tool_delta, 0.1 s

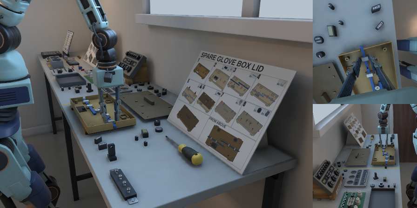R -172 377 940, 0 100 0, -90 0 -44, 32. Base. Camera 422, 0 33 94, 100 1 0

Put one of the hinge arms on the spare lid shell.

R500500494500500500500 B500500500
